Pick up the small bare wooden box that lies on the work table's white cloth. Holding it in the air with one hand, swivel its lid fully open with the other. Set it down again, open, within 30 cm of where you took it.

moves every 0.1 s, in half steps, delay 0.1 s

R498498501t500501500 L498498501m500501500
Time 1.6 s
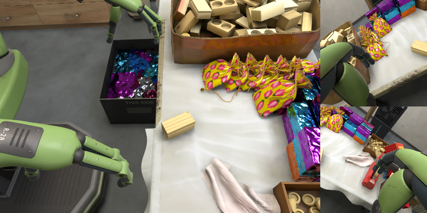C554 R461585277500600500600500497118t515472641i523610644m506610644e348494257 L472606385500600500400500503118t515527641i523390644m506390644e378498430

R502500506499496498500t500506502i500494500m500494500 L499498498500502500500t500495502i500506500m500506500
R509504516498490494500t500511502i500488500m500488500 L502498495499504498500t500489502i500512500m500512500
R520508533494480490500t500511504i500488500m500488500 L509498490499506496500t500489502i500512500m500512500
R532514548492470486500t500512501i500488500m500488500 L513500484499510496500t500492503i500512500m500512500
R537518556489462483500t500509499i500488500m500488500 L516500481499512496500t500490500i500512500m500512500
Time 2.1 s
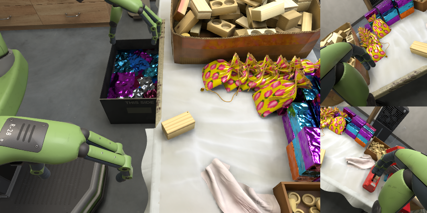C554 R463586279503600499600497502102t515482644i523599644m506600644e350494258 L473606384501600500400501505102t515517643i523401644m506401644e379498430

R538522558490460480500t500505498i500488500m500488500 L517500478498514494500t500492499i500512500m500512500
R536522559489460478500t500505500i500495500m500495500 L518498480498514494500i500512500m500512500
R536522557489460477500t500504503i500499500m500501500 L518498480498514494500t500495500i500512500m500512500
R532526554489460477500t500505501i500496500m500499500 L518498480498514494500t500492499i500505500m500505500
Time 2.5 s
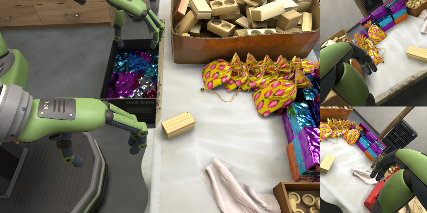C554 R471589289515599494596487526081t515490646i523586644m506586644e357494262 L476606380504600499401504513079t515510646i523416644m506416644e382499429

R532528552489460477500t500498497i500498500m500497500 L518500480498514494500t500491500i500504500m500504500
R528530549490462476500t500501498 L517500478498514494500t500493501
R526530550490462476500t500499499i500498500m500499500 L517500478498514494500t500491501
R524532549490460476500t500511503i499491499m500496499 L517500478496514495500t500495501i500505499m500503499
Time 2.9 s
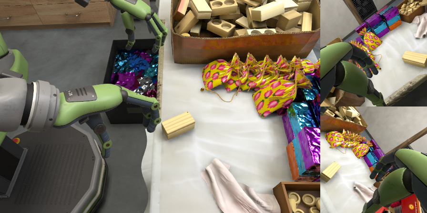C554 R478594298530595492584477550078t515491644i523584644m506585644e364495265 L480607376506600497403507522063t515502645i523423644m506423644e384500428

R522534545490460476500t500501500i500501500m500499500 L518500480496514495500t500500499i500501500m500501500
R521536541490460476500t500498498m500501500 L518500480498514494500t499500500
R519536538492462475500 L518500480498514494500t500491502i500503500m500502500
R517538536493462477500t500500499m500501500 L517502478499514496500t500497500i500499500m500499500
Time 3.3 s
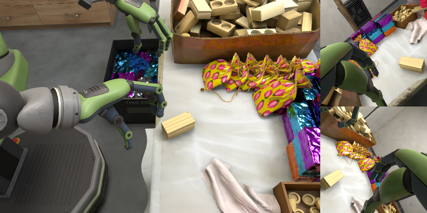C554 R483600307546589496565470570073t515495644i523583644m506583644e373497269 L484607372509599495405510530057t515497645i523425644m506425644e387502428

R514538535493462477500t500504501i500497500m500499500 L518502480499514496500i500498500
R513540533492460475500t500512503i499492499m500496499 L517502478498514494500
R510540530492460475500t500502501i500499500m500499500 L518502480498514494500t500501500
R509540527492460475500i500504500m500501500 L518502480498514494500
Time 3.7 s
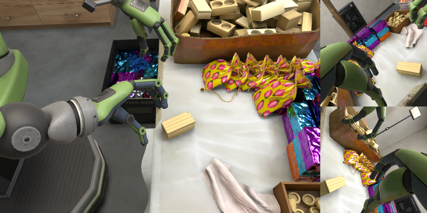C554 R487607313558581504541466585069t515498645i523581644m506583643e383501272 L487608368511599493408513538054t515493646i523424644m506424644e391504428

R508540525493460477500t500496499 L518502480498514494500
R507540523493460477500t500498499 L518502480498514494500
R506540521493460477500 L517504478498514494500
R504540520493460477500 L517506478498514494500
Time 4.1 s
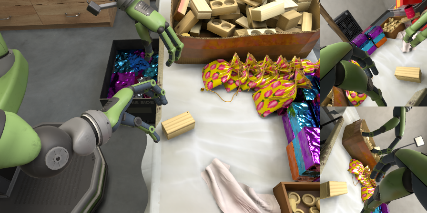C554 R490614319567572516513466593072t515497645i523584644m506584643e393507274 L491608364514599491413516546055t515494646i523424644m506424644e395506428

R502540516493460477500 L515506479496516495500
R501538514493460477500 L518506480496516495500
R501538513494460479500 L519506482499514496500
R500536511494460479500 L516506481499514496500
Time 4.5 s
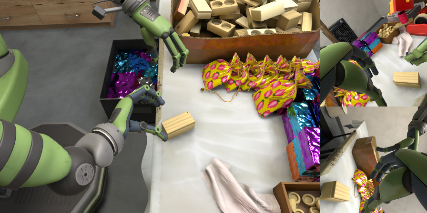C554 R491621323571563531485471594072t515497644i523584644m506584643e403514274 L494609360516598488418520554055t515494646i523424644m506424644e400511432

R501536508492460480500 L515506479498514494500
R501534508492458480500 L516508481498514494500
R499532507492458480500 L518508480498514494500
R498530505492460480500 L516510481496514495500
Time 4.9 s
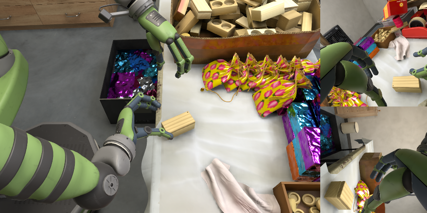C554 R491627325569556546458479588072t515497644i523584644m506584643e411522274 L498611357517597486423522560055t515494646i523424644m506424644e406517436

R498526505493464481500 L513510484496512495500
R500520504494472485500 L510508487497510497500
R499512503496478489500 L507504491499508498500
R498506501 L504502494499504498500e515526516
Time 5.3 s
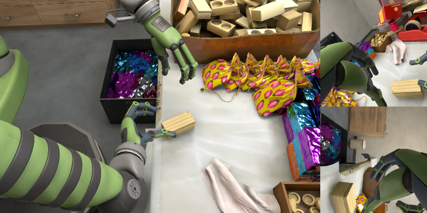C554 R491632327563550559437489577072t515497644i523584644m506584643e417529275 L501613353518597482429525566055t515494646i523424644m506424644e411524440

hold
hold
hold
hold
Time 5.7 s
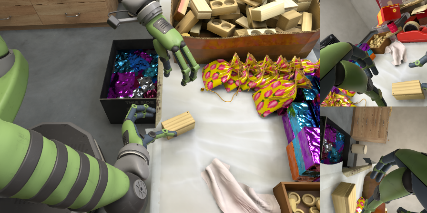C554 R491633327561549562433491574072t515497644i523584644m506584643e418530276 L502613353519597482430526567055t515494646i523424644m506424644e412527442

hold
hold
R498496501 L496498500
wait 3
R508514510500498500500
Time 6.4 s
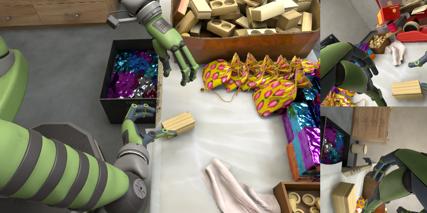C554 R491633327561550561433491574072t515497644i523584644m506584643e418530276 L501613353519597482430526567055t515494646i523424644m506424644e412526442

R517532517
R522556522498498501500
R519568516
R513570510
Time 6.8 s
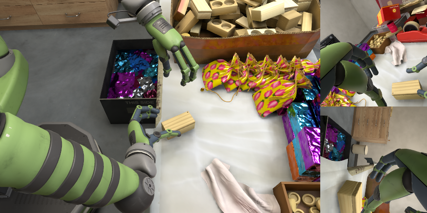C554 R494639330560550562432491573072t515497644i523584644m506584643e421535277 L501613353519597482430526567055t515494646i523424644m506424644e412527442

R509560505t500503500i500497500m500498500
R503542503t500505501i500495500m500495500
R501526502t500505501
R500512500t500505501i500495500m500495500
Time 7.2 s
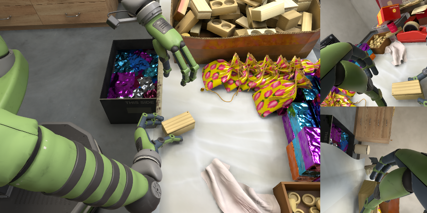C554 R495650331560550562432491573065t515501645i523581644m506581643e426543278 L501613353519597482430526567055t515494646i523424644m506424644e412526442

Rt500505500i500495500m500495500
Rt500504500i500495500m500495500
Rt500505500i500495500m500496500
Rt499500500i501500500m500496500
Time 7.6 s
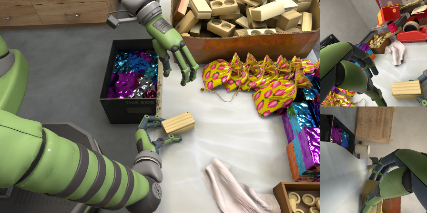C554 R496651331561550562432491573054t515506646i523576644m506575643e427545278 L501613353519597482430526567055t515494646i523424644m506424644e412526442

Rt500501500i500499500m500500501
Rt500510501i499493498m500498499
Rt501521502i499487497m500495498
Rt501527502i499483496m500492497
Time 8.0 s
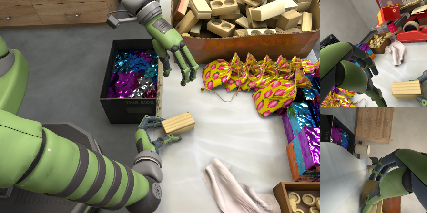C554 R496651331561550562432491573051t515509646i523575644m506574644e427545278 L501613353519597482430526567055t515494646i523424644m506424644e412526442

Rm500491497
Rt501523500i498481495m500489497
Ri498480495m500488497
R498496501
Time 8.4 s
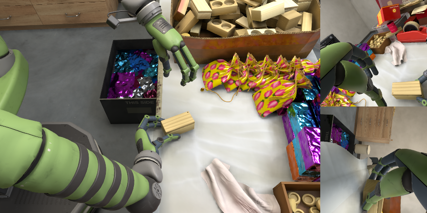C554 R496651331561550562432491573046t515514647i523575644m506574644e427545278 L501613353519597482430526567055t515494646i523424644m506424644e412526442

R498490501
R498472501
R498450501
R498422501
